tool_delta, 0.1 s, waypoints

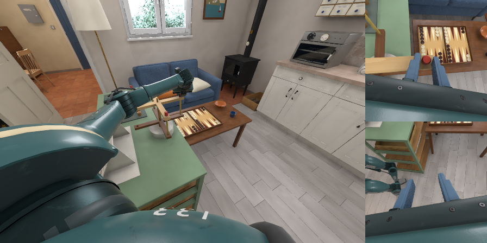R 599 275 80, -54 68 50, 69 0 73, 48. L -14 358 696, -13 73 67, 98 0 19, 24. Base. Head 34 40. Camera 621, 0 64 77, 100 0 0

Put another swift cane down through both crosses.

R500500500 L500500500499500499512 B501500501 E495500
